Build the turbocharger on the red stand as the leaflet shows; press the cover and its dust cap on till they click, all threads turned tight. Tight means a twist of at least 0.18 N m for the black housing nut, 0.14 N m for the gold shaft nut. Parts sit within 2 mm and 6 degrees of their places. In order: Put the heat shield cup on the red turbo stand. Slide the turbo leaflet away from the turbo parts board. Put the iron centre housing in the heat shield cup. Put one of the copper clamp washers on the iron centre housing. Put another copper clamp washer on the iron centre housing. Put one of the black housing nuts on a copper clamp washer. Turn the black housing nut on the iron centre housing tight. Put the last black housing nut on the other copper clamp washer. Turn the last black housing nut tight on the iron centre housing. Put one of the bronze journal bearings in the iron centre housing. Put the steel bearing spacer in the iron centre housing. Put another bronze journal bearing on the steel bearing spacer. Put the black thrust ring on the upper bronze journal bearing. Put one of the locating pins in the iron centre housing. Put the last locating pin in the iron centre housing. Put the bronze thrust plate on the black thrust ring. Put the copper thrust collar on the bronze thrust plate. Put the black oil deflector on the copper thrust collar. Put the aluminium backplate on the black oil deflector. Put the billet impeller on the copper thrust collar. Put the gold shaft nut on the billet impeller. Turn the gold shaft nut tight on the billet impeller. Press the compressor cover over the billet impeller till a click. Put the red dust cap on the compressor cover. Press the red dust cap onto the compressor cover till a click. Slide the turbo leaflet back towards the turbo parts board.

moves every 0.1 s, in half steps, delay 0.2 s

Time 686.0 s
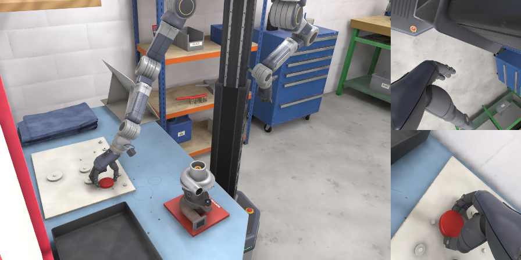C530 R415710505498600499412498452053t515513624i524581626m506581625r490540561l479540555e452619586 L597651621565513575528404492096t515512623i521394624m504394625r487393622l472396602e627584620

R533410491500496500500r500501497l500501498e499504533
R548410484502494499500e505504521
R554410483502494499500e504502509
R555410480500494500500r499501499l500501498e500500503
R555412480500494500500e495498494
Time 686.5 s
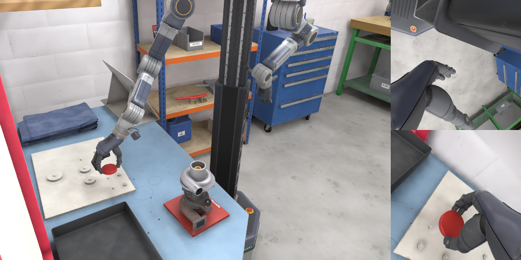C530 R424687502498600499414498450053t515513624i524581626m506581625r490541558l479541553e453621593 L597651621565513575528404493096t515512623i521394624m504394625r487393622l472396602e627584620

R556412481500494500500e491494484
R562418479500492500500r500501499
R569428476500490500500
R580448471502482499500
R589466469502470499500e491490464
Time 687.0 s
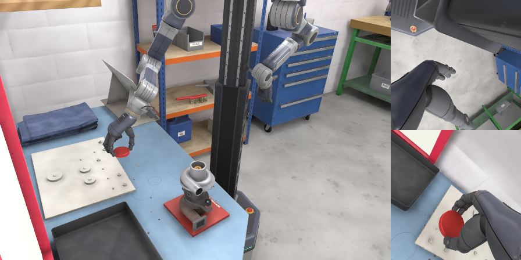C530 R440664496498600499417498444053t515513624i524581626m506581625r490542556l478541551e451619589 L598651621565513575528404493096t515512623i521394624m504394625r487393622l472396602e627584620

R595482467500466500500e492490466
R598494468500466500500e499492461
R600500467500466500500e504492458
R598500465499466498500e506490454
R600500464499466498500e508486450
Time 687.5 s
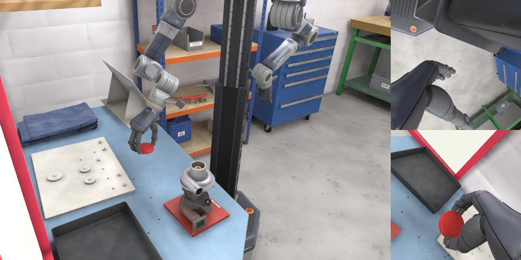C530 R465657487498600499436498423053t515513624i524581626m506581625r490542556l478541551e451617578 L598651621565514575529404493096t515512623i521394624m504394625r487393622l472396602e627584620

R600500467500466500500e513484446
R598498468500466500500e515482447
R594498469499470498500e518482447
R575500474499480498500e521486455
R554500483499490498500e520490466
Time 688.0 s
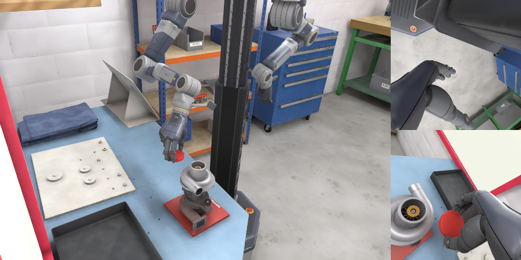C530 R493657477499600499464499407053t515513624i524581626m506581625r490542556l478541551e454612563 L598651621565513575528404492096t515512623i521394624m504394625r487393622l472396602e627584620

R528498491499496498500
hold
hold
hold
hold
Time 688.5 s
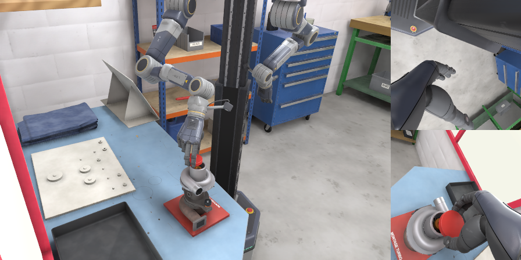C530 R503657473499600499471498404053t515513624i524581626m506581625r490542556l478541551e457611558 L598651621565514575529404492096t515512623i521394624m504394625r487393622l472396602e627584620

Rt503522496r500501500
R500500503
hold
hold
Rt501521497
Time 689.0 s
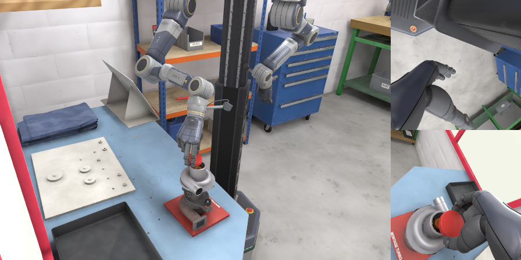C530 R503658473500600498471498404053t516513624i524581626m506581625r490543556l478541551e457611558 L598651621565514575529404492096t515512623i521394624m504394625r487393622l472396602e627584620

hold
hold
R507502500500500503500
R518504497501500504500
R519504496
R518504497501500502500
